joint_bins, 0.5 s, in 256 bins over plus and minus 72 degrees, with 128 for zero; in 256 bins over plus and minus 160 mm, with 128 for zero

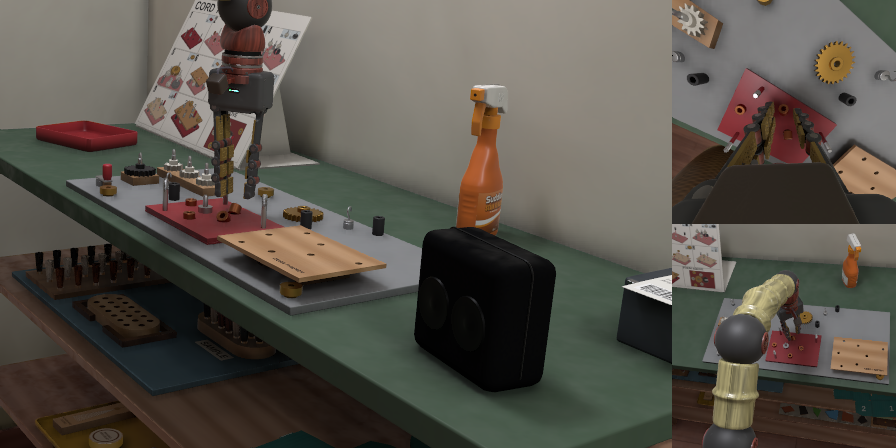R joints -8 18 25 84 -1 53 -36, 636 81 71, 0 -1 -100, 70 -71 0, 30. Torso joints 294. Base. Camera 68 -1362 435, 44 86 -26, 89 -44 7

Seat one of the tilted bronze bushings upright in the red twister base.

127 133 128 125 125 130 131 51 128 128 128 128
